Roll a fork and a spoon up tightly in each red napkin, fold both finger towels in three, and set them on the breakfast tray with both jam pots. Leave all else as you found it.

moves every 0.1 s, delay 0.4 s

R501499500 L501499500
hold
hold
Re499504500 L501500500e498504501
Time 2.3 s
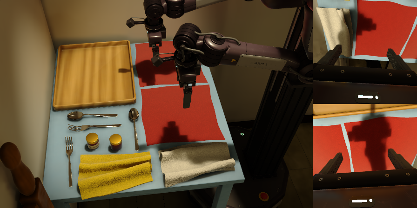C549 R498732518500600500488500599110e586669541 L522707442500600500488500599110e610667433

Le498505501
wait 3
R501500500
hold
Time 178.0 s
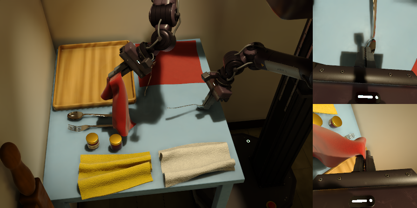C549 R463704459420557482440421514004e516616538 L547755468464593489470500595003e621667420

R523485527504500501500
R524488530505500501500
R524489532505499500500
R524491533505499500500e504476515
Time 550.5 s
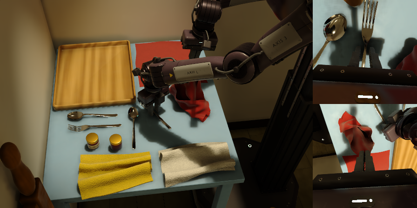C549 R531710479483599498402483489002e606666531 L498758464500600500577500564020e559656421

L502500499500500500497
hold
L501499499500500500497
hold
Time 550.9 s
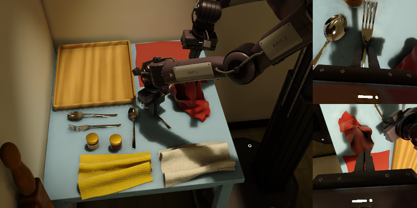C549 R531710479483599498402483489002e606666531 L498758464500600500577500564014e559656420

L501499499500500500497
hold
hold
hold
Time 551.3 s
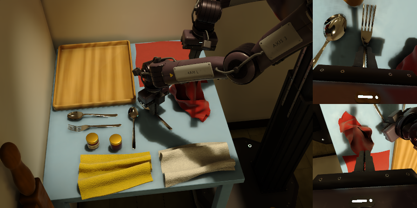C549 R531710479483599498402483489002e606666531 L498758464500600500577500564007e559656420

hold
L501493499
L500488497500500500506e500501492
L499488494500501500500e499500492
L498490494e499500494
L498495493500504500500e497498496
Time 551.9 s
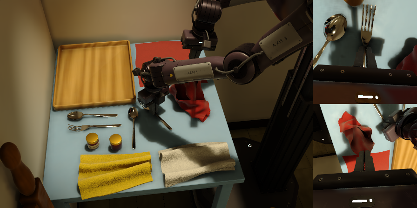C549 R531710479483599498402483489002e606666531 L498758464500600500577500564006e559656420

L497498492500508500500
L495499491500512500500
L495499491500515500500
L495499491500517500500
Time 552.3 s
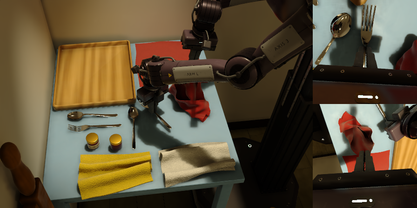C549 R531710479483599498402483489002e606666531 L497753462500600500578500563006e560657417

L495499491500518500500
L495499491500518500500
L496499492500517500500
L497499493500515500500
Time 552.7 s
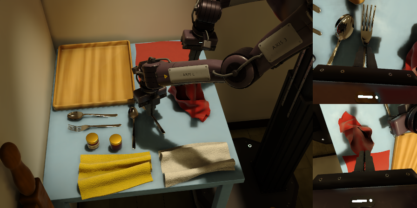C549 R531710479483599498402483489002e606666531 L495753459500600500589500546006e557655415

L497500494500512500500
L498500495500507500500
L500501497500503500500
L501504497
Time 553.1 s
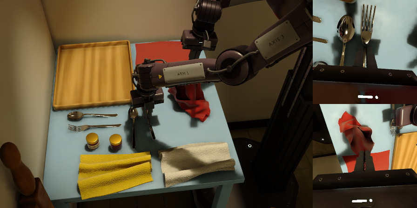C549 R531710479483599498402483489002e606666531 L492753455500600500597500524006e553652415

L501507498
L501507499
L501505500500501501500
L501502499
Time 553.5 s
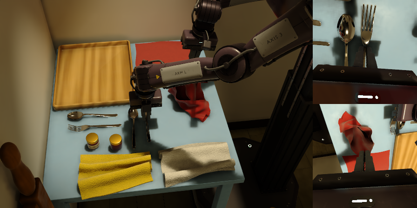C549 R531710479483599498402483489002e606666531 L491754453500600500599500512006e551650415

hold
hold
L502499499500500500516
hold
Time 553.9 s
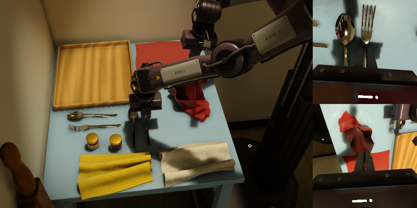C549 R531710479483599498402483489002e606666531 L491758453500600499599500511006e550649418

L501498500
hold
hold
hold
hold
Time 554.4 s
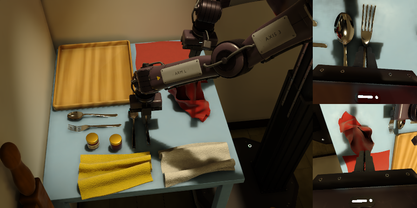C549 R531710479483599498402483489002e606666531 L491758453500600499599500511006e551649418

hold
R500493499500500502500 L502493499
R498486498500500504500 L502486499
R497479498499500506500 L504480497
R495474498499500507500 L506475495501499500503
R494472497499500508500e496501505 L511474490502500500500
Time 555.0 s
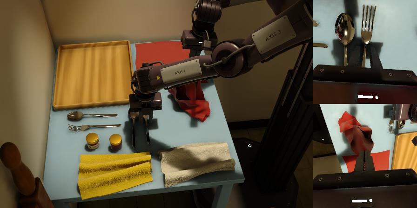C549 R531710479483599498402483489002e606666531 L491758453500600499599500511022e550649418

R494473497499500507500e492500511 L514475487502500500500
R496483498500500504500e491499513 L511485490
R499494499500500502500e492499512 L505495496
Re493499512 L502499499500500499508
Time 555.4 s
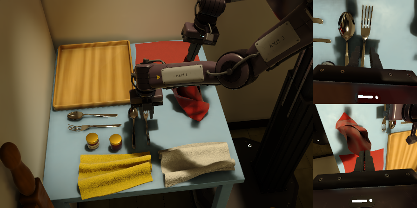C549 R529702478475597497404475489002e607666532 L492750452500600500599500512022e554652410

R498491500499500502500e493499511 L510492492503500500500
R495479498499500505500e491500506 L524482481505500500500
R497480497500500505500e491501504 L524484480504500500500
R500491497500500503500e491499507 L512492489
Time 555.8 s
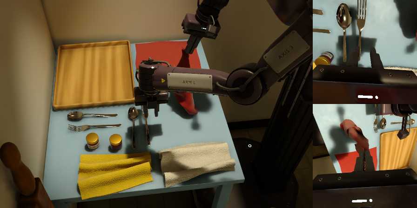C549 R528694477469595496406468489002e604666537 L496743448499600502599501512025e558656402

Re492498509
R497495501500500502500e492499507 L506495496502500500506
R494483500499500504500e491501502 L522487486505500501500
R495479498499500505500e489501502 L529485481506500501500
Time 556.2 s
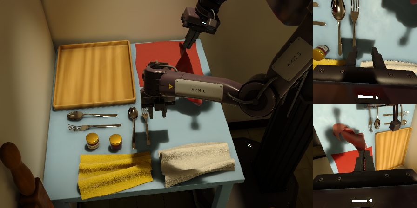C549 R526688477464593496407464489002e600665541 L502738443499600507599500512033e566659394

R499487497e488499507 L519491487
Re487496512 L506497496
Re487495514
R499500502e487495513 L501499501
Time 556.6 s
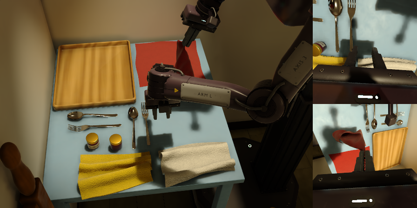C549 R524685477461592495409460490002e597665544 L507735439499599511599500512033e571660389

R496489500500500503500 L515494495504500500500
R493477498499500506500 L530487488508500501500e527497470
R493472496499500507500 L539486485510500502500e530488456
R492472495500500507500e481501495 L541487488511500501500e531483456
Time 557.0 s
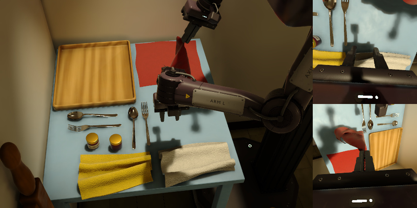C549 R523682476458591495410458489002e592664549 L512733436498599514599500512039e576661385

R491477496500500505500e479499498 L536491493510501500500e530485468
R492484499499500504500e482498501 L526494497508500501500
R495492501e489498502 L514496500
hold
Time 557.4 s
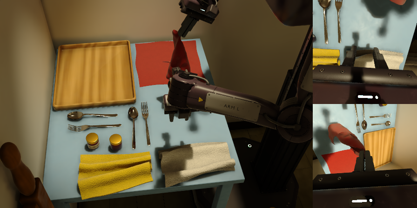C549 R520674476452588494413452490002e586663550 L522729432497597523599501512039e585659373

hold
L501500500
hold
hold
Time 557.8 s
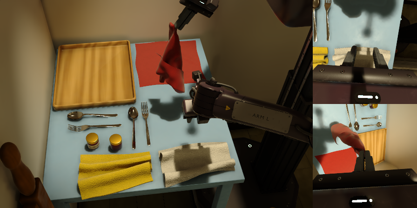C549 R517667474447585494416447490002e579663551 L533726430496594533599501512039e597654363

L501500500
L501501500
hold
L501500501
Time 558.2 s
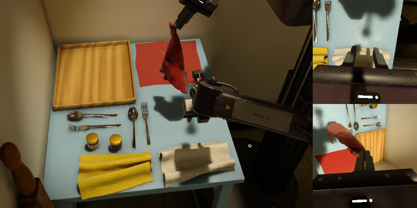C549 R517667475447585493416447490002e578662551 L533726430496594534599500512039e597654363

hold
hold
hold
hold
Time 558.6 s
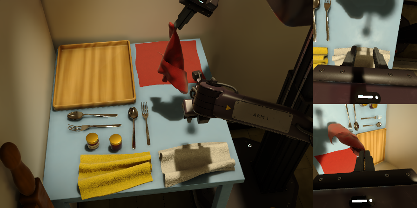C549 R517667475447585493416447490002e578662551 L533726430496594534599500512039e597654363

hold
hold
hold
hold
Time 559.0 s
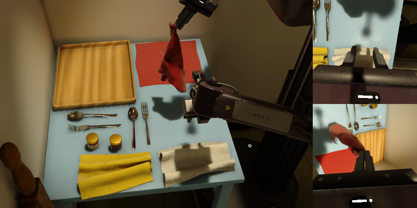C549 R517667474447585493416447490002e578662551 L533726430496594534599500512039e597654363

hold
hold
hold
hold
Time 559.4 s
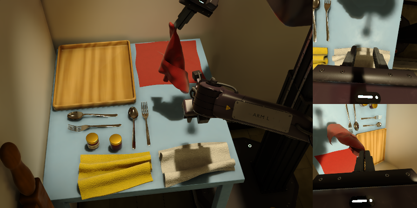C549 R517667474447585493416447490002e578662551 L533726430496594534599500512039e597654363

hold
hold
hold
hold
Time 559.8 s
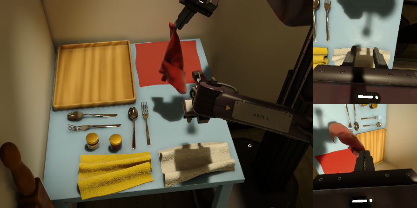C549 R517667474447585493416447490002e578662551 L533726430496594534599500512039e597654363

hold
hold
hold
hold
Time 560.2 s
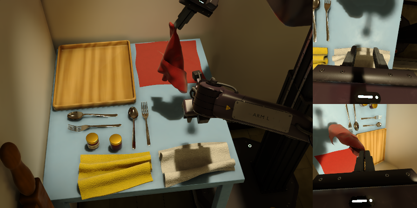C549 R517667474447585493416447490002e578662551 L533726430496594534599500512039e597654363

hold
hold
hold
hold
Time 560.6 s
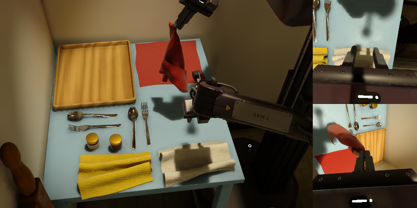C549 R517667474447585493416447490002e578662551 L533726430496594534599500512039e597654363

hold
hold
hold
hold
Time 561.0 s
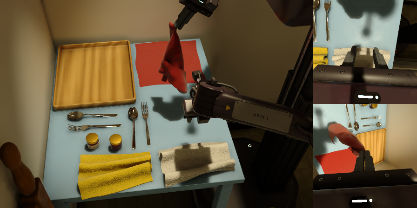C549 R517667474447585493416447490002e578662551 L533726430496594534599500512039e597654363

R502508501 L502498494
R502517500500500499500 L502497487499500500500
R503526499501500497500 L503498482498500499500
R505532498501500496500 L503498482497500499500
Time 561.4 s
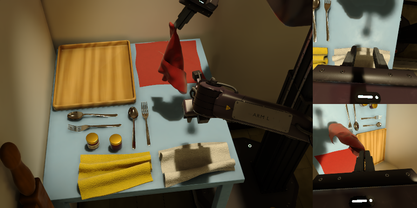C549 R517667474447585493416447490002e578662551 L533726430496594534599500512039e597654363

R506536498500500496500 L502498484496500500500
R507537497500500494500 L502499489496500500500
R511538495501500492500 L501500495495500499500
R514538493501500490500 L499502500494500499500e486500502
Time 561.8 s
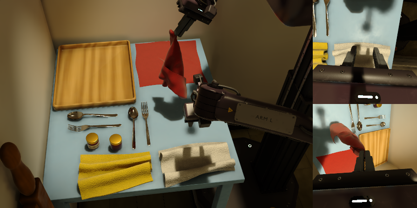C549 R517674474449586494415449490002e579661553 L534725425496595532599500512039e598652361

R512536494501500489500 L496504506494501499500e480501505
R510535497501500489500 L492506510493500500500e478506511
R508534504501500490500 L493507514494500500500e480509515
R505532512501500491500 L496506514494500499500e481506513
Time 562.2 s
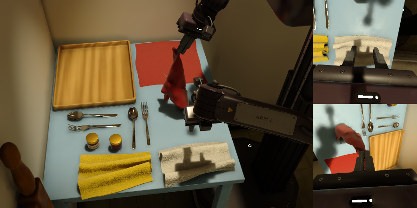C549 R521692472459591496410459490002e581661555 L534725420497597525599500512039e597651359

R504531520501499492500 L497505513495500499500e479502510
R503531526501500492500 L496505513495500500500
R501530529501500492500 L497506513495500500500
R500528529501500493500 L497505513496500500500
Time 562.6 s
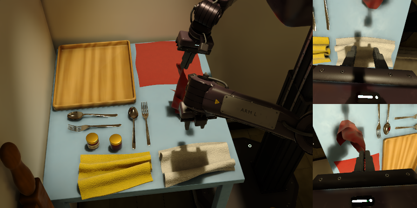C549 R524708472474597497404474489002e591665547 L531728424498599516599500512039e589653363

R500528528501500494500 L497505513496500500500
R500528527501500495500 L498505514496500499500
R499526527501500495500 L498505515496500499500
R498525527500500496500 L498504514497500500500
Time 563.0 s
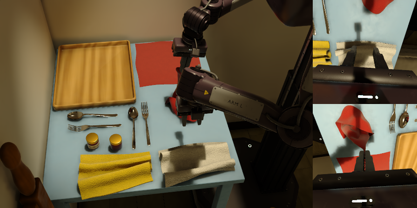C549 R525722483487599498402487488002e603666539 L529731430499600509599500511039e581655368

R499524527500500496500 L498504514498500500500
R499522526501500497500 L499504514498500500500
R499517521501500498500 L499503511498500500500
R499513517 L500502508
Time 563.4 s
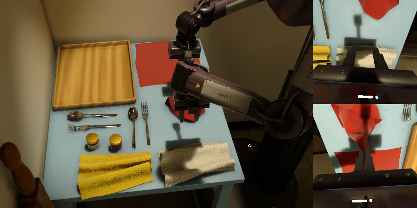C549 R524734495495600499401495488002e607666533 L528733436500600503599500511039e576657376

R500507509 L501501505
hold
L501499499
hold
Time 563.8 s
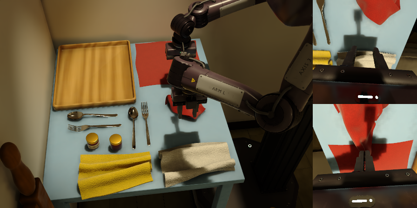C549 R523743505500600500401499488002e607666531 L527735441500600500599500511039e573659382

hold
R501499500
hold
R500499500
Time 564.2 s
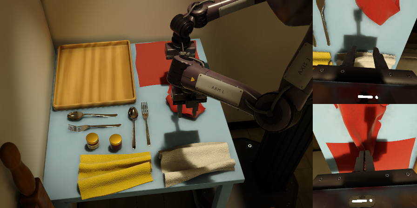C549 R523744507499600500401499488002e606666531 L527735442500600500599500511039e573659383

hold
R501499500
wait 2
L501501509499500500504
L502503518499500500511
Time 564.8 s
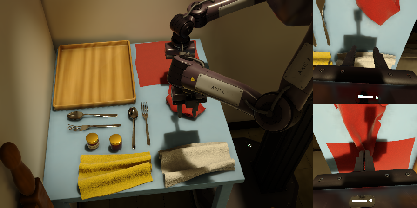C549 R523744507499600500401499488002e606666531 L527735442500600500599500511039e573659383

L502505528
L502506535500500500517
L502506538
L502506536501500501504
L502505529
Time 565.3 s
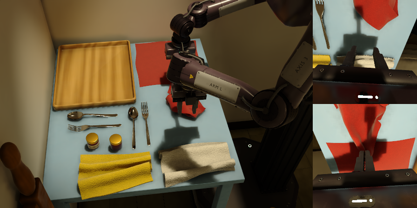C549 R523744507499600500401499488002e606666531 L527736445500600500599500511039e572659386

L502503521
L501501511500500500500
hold
hold
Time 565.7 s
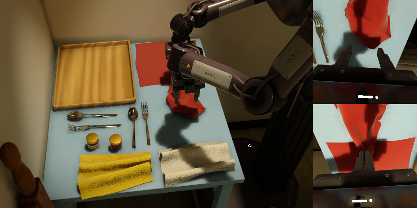C549 R523744507499600500401499488002e606666531 L527739461500600500599500512060e568661397

hold
hold
R501500500 L498506504500500500497
R501501500 L495512509
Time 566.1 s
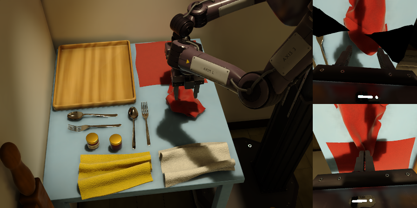C549 R523744507499600500401499488002e606666531 L528740467500600500599500512060e567661402

R500502500 L493516513
R500502500 L492519514
R501502499 L494520510
R501503499 L497519505501500501497
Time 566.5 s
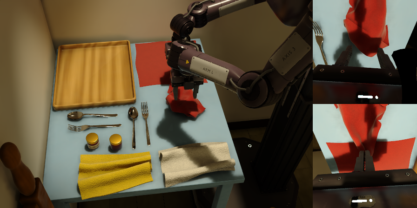C549 R523744507499600500401499488002e606666531 L527741468500600500599500512060e566661402

R501503499 L500517502
R501502499 L501516500500500501497
R501502499 L501514500
R501503500 L501512500500500500497
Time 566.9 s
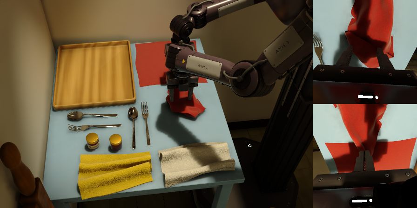C549 R523745507499600500401499488002e606666532 L524750473501600499599499512057e563659409

R501502500 L501509499
R501501500 L501506500501500500497
L501503499
L501503498500500501497
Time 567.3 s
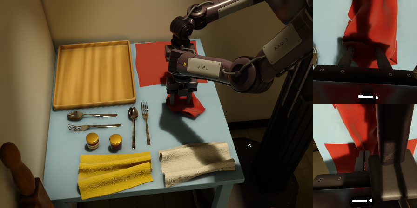C549 R523747507499600500401499488002e605666532 L524757474500600500599500511051e562658412

hold
R500500499500500499500 L501503498500500500497
hold
hold
